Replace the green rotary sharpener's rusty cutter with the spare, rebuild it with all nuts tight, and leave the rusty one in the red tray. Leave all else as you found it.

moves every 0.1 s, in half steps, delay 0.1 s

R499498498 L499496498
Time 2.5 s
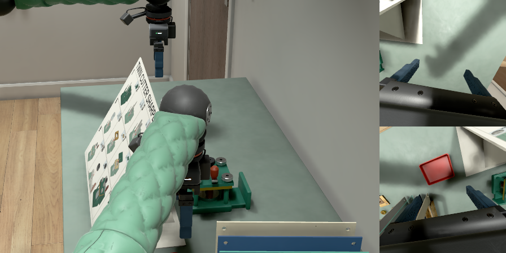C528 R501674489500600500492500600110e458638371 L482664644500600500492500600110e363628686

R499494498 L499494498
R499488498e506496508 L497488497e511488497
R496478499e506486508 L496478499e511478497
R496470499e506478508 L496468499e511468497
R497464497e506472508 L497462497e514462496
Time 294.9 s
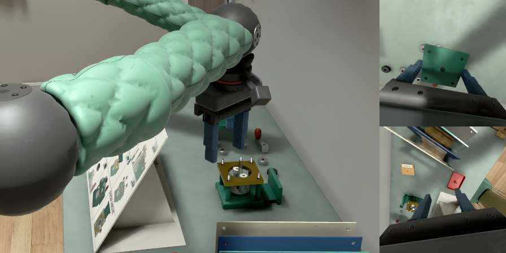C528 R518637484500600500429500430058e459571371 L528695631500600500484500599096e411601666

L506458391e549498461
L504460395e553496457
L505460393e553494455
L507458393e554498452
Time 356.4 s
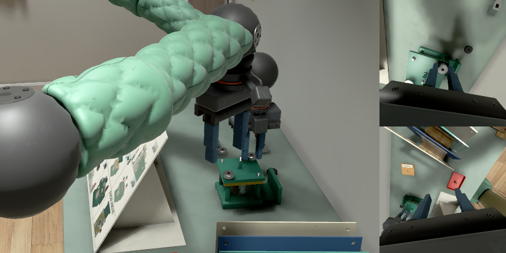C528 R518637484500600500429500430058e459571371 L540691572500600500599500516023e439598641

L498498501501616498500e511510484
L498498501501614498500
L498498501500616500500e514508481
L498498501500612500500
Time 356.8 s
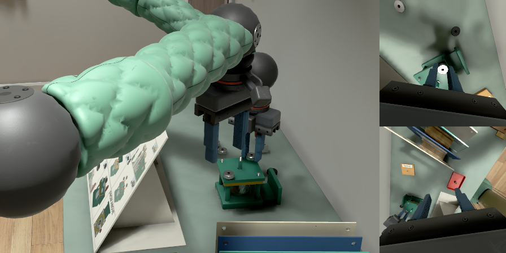C528 R518637484500600500429500430058e459571371 L540691572500600500579500438023e438598641

L498498501501614498500
L498496501501596498510e513510483
L498496501501554498508
L498496501500516500500
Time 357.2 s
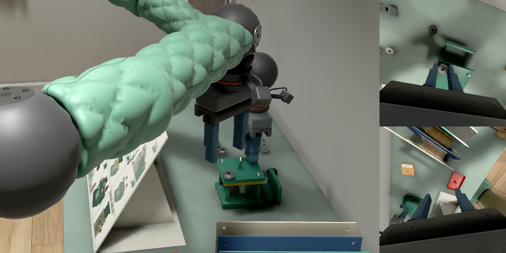C528 R518637484500600500429500430058e459571371 L540691572500600500524500403023e438598641

hold
hold
hold
L499496498500454500500
L499496498500410500500e512512483
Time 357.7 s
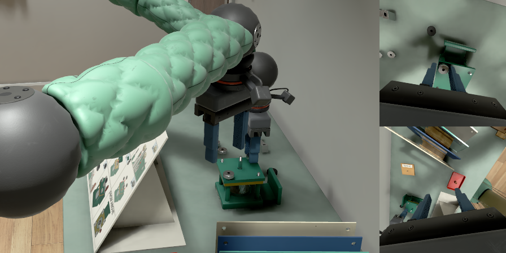C528 R518637484500600500429500430058e459571372 L540691573500600500517500401031e438598641

L498498499500388500500
L498496499502386501500e511508483
L496498499502386501500
L499494498500386500500e514508481
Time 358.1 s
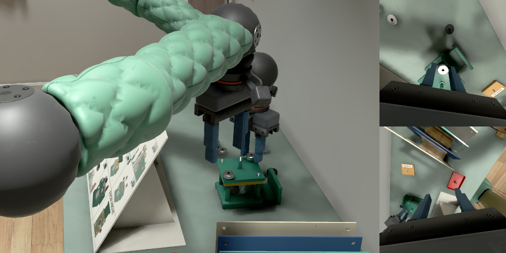C528 R518637484500600500429500430058e459571371 L540691573500600500577500436031e438598641

L498496499500386500500
L498496499500386500500e514510481
L496498499500384500500
L498494499501386498500e513510483
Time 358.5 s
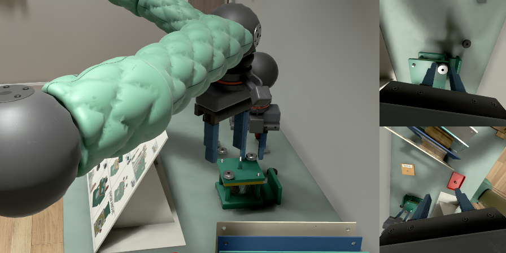C528 R518637484500600500429500430058e459571371 L540690573500600500600500502031e439598641

L498496499500384500500
L498496499500386500500e514510481
L498498499500388500500
L498496499500386500500e514508481
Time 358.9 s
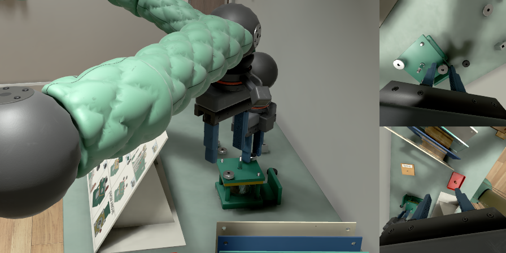C528 R518637484500600500429500430058e459571371 L540691573500600500559500581031e438598641

L496498499500384500500
L498496499500384500500e514510481
L498498499500386500500
L498496499500384500500e514510481
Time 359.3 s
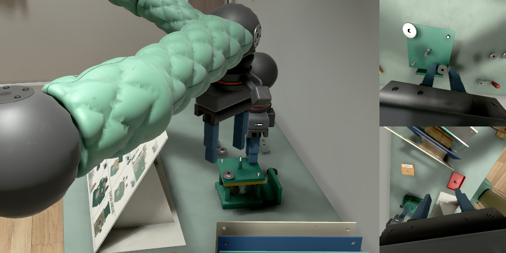C528 R518637484500600500429500430058e459571371 L540691573500600500482500598031e439598641

L496496499500384500500
L498494499500388500500e508510486
L498496499500386500500
L498496499501384498500e511512484
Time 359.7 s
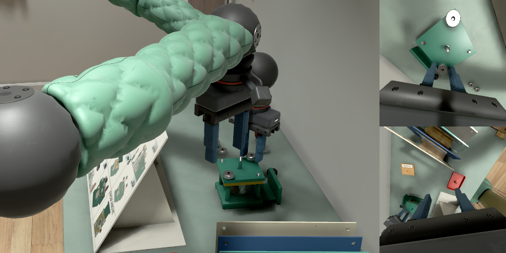C528 R518637484500600500429500430058e459571371 L540690573500600500422500562031e438598641

L498498499501386498500e511512484
L498496499500388500488e514508481
L498496499500422500500
L498496499500464500500
